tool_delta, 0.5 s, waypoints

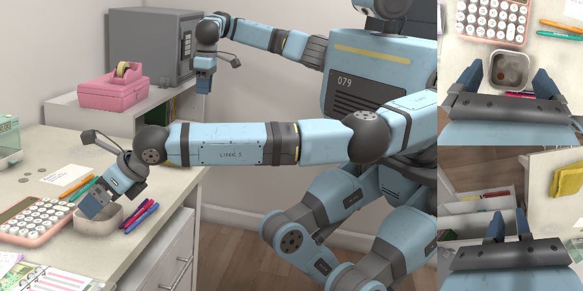R -26 313 1373, -1 100 -1, -22 -1 -97, 24. L -212 427 821, -62 77 18, 28 0 96, 94. Camera 494, 2 34 94, 100 -6 0

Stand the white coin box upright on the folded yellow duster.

R500500500 L480500524
